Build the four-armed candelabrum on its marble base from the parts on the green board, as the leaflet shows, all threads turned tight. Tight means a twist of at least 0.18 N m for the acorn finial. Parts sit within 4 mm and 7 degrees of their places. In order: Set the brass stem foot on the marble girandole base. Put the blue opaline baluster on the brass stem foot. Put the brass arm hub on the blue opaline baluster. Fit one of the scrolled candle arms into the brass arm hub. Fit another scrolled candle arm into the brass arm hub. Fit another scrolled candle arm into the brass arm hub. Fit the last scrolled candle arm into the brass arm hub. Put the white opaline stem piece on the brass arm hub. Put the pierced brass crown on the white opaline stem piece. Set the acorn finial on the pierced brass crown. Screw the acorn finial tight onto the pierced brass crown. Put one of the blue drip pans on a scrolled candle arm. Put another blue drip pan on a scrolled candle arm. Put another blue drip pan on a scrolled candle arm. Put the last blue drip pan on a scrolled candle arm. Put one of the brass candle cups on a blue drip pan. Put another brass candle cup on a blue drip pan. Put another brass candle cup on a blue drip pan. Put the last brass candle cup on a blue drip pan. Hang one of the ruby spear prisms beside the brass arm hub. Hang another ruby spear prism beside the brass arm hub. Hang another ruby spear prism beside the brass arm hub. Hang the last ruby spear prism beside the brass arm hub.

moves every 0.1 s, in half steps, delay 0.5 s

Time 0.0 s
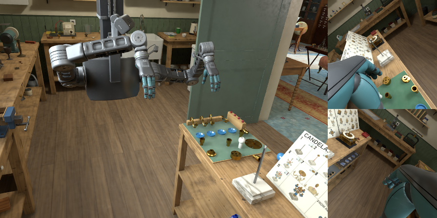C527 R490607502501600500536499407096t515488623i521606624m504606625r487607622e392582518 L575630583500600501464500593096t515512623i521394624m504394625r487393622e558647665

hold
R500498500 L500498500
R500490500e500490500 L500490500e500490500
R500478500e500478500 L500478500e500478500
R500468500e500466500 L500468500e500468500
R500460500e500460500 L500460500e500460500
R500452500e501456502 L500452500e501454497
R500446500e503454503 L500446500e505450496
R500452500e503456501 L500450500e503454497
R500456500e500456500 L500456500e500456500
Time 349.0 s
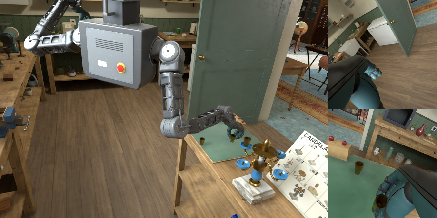C527 R618694550498598518600500509020t515529624i525564625m506564625r490541557e522642482 L375573667499600500457500410096t515512623i521394624m504394625r487393622e326590597

R571450417
R559448410
R546448403
R534446399498498501500
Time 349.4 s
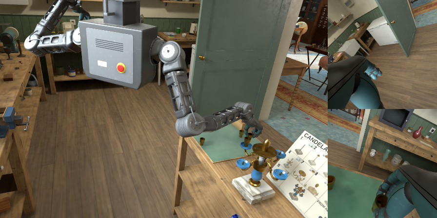C527 R638684539497598517599501510020t515529624i524564626m506564625r490542556e538636478 L375573667499600500457500410096t515512623i521394624m504394625r487393622e326590597

R518446397
R502444396
R485446394498500501500
R471446398e465474460
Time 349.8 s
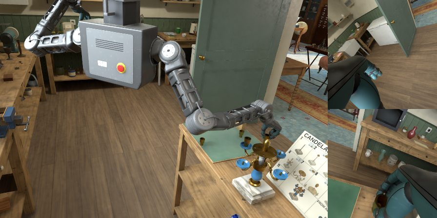C527 R652673522496598517599502510020t516529624i524564626m506564625r490543556e547629473 L375573667499600500457500410096t515512623i521394624m504394625r487393622e326590597

R461446406498498501500
R455452412
R461468427
R478498450499500503500
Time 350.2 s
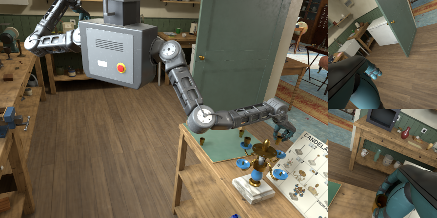C527 R654662500495599516599503511020t516529624i524564626m506564625r490543556e547622466 L375573667499600500457500410096t515512623i521394624m504394625r487393622e326590597

R496516474
R501516491
hold
hold
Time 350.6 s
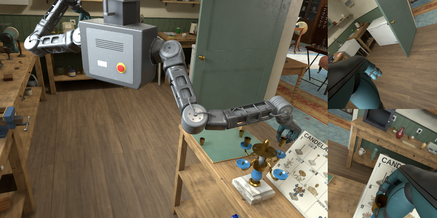C527 R646651481495599515599503512020t516529624i524564626m506564625r490543556e538618459 L375573667499600500457500410096t515512623i521394624m504394625r487393622e326590597

hold
R503500501
R503502501
R503504501
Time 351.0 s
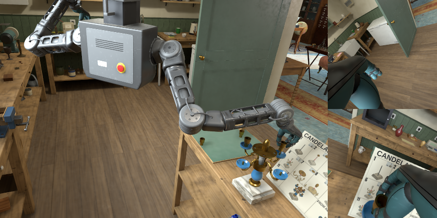C527 R645653476494599515599504512020t516529624i524564626m506564625r490543556e535618458 L375573667499600500457500410096t515512623i521394624m504394625r487393622e326590597

R502508499
R502510499
R500510500
R498510501
R498510501
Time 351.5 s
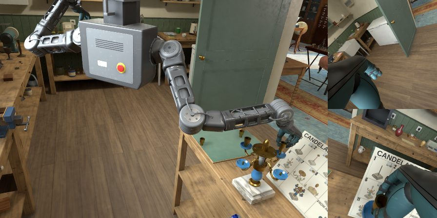C527 R645653476494599515599504512020t516529624i524564626m506564625r490543556e535618458 L375573667499600500457500410096t515512623i521394624m504394625r487393622e326590597

R500510500
R500510500
R500512500
R500512500
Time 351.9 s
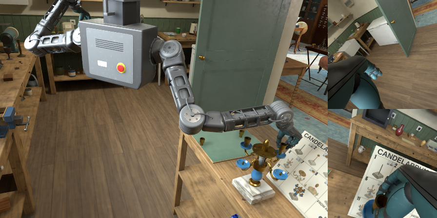C527 R645655476494599515599504512020t516529624i524564626m506564625r490543556e535618458 L375573667499600500457500410096t515512623i521394624m504394625r487393622e326590597

R500508500
R499504498
hold
R500502500
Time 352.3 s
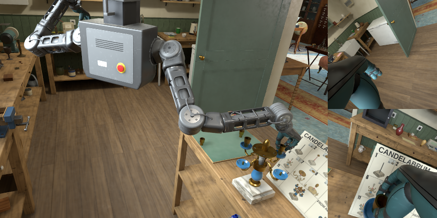C527 R645658476494599515599504512020t516529624i524564626m506564625r490543556e535619459 L375573667499600500457500410096t515512623i521394624m504394625r487393622e326590597

hold
Rt500509498i499495498m500497499
Rt500501500i500499500m500499500
Rt500498500i500502500m500502500
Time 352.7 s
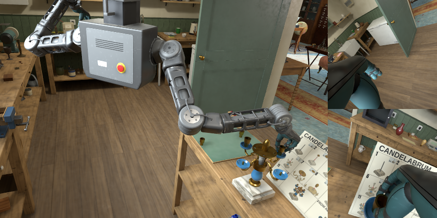C527 R645659476494599515599504512020t516529624i524564626m506564625r490543556e535619459 L375573667499600500457500410096t515512623i521394624m504394625r487393622e326590597

Rt500497500i500504500m500504500
Rt500493500i500509500m500508500r500499502
Rt500490500i500511500m500511500r500499505
Rt500493500i500508500m500507500r500499505
Ri499503500r500499506
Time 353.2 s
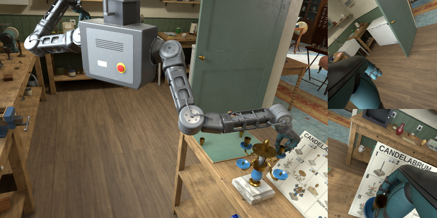C527 R645659476494599515599504512022t516527625i524564626m506564625r490543556e535619459 L375573667499600500457500410096t515512623i521394624m504394625r487393622e326590597

Rr500499505
Rr500499504
hold
Rr500500501
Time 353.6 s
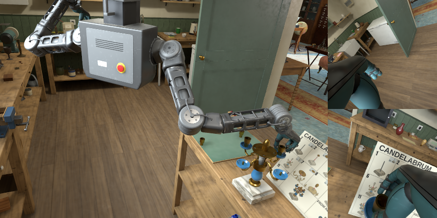C527 R645659476494599515599504512040t515519625i524575626m506574625r490542559e535619459 L375573667499600500457500410096t515512623i521394624m504394625r487393622e326590597

R500490500
R498466501
R493450516
R481458555
R467476592502500499500
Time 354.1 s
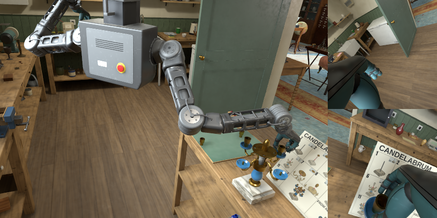C527 R645659476494599515599504512044t515517625i523576626m506576625r490540565e535619459 L375573667499600500457500410096t515512623i521394624m504394625r487393622e326590597

R455492610
R449502612e477516507
R444512610e475518508
R438522606502500499500e473522513
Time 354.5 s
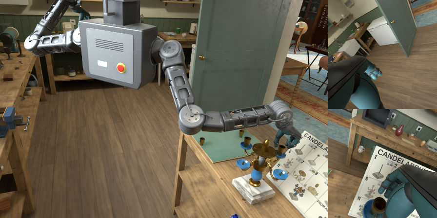C527 R644653477494599515599504512044t515517625i523576626m506576625r490540566e535618458 L375573666499600500457500410096t515512623i521394624m504394625r487393622e326590597

R434532601
R429542594502502499500
R427550589
R422554580
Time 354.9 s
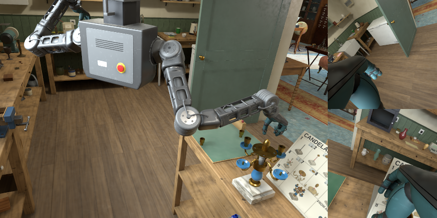C527 R636650497495599515599503512044t515517625i523576626m506576625r490540566e531621459 L375573667499600500457500410096t515512623i521394624m504394625r487393622e326590597

R419558572502500499500
R414560566e448504503
R407562560e453488488
R404560550502500499500e452480482
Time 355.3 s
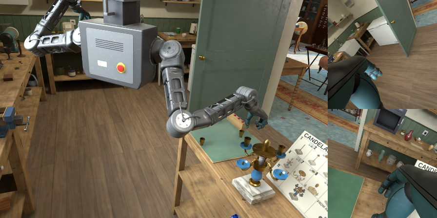C527 R623657518496599516599502511044t515517625i523576626m506576625r490540566e524626462 L375573667499600500457500410096t515512623i521394624m504394625r487393622e326590597

R401562543e452476482
R399564533503502501500e468464472
R401560521e482458466
R413554513e492464469
